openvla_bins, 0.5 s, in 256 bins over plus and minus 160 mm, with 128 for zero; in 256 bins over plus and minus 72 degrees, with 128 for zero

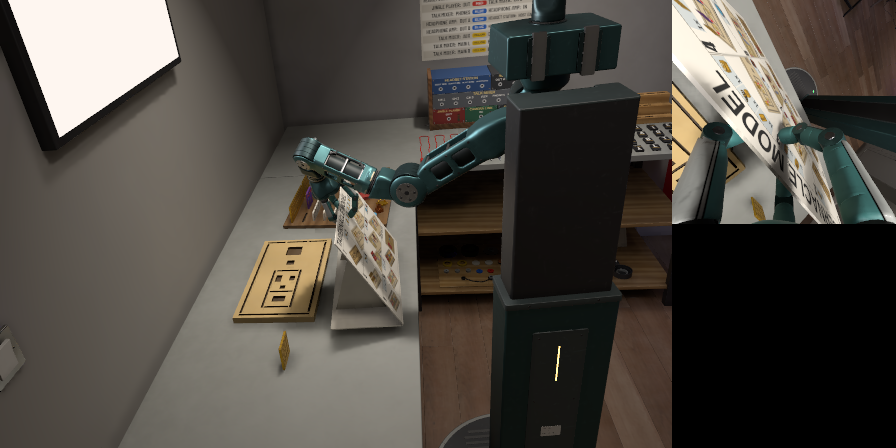R 41 -23 1559, 59 72 37, 36 18 -91, 19, tips 0 -26 153, 1 1 143, -23 13 152. Base. Camera 992, -11 -87 -48

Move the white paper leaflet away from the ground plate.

128 125 126 128 128 128 44 128 128 128 128 128 128 128 128 128 128 128 128
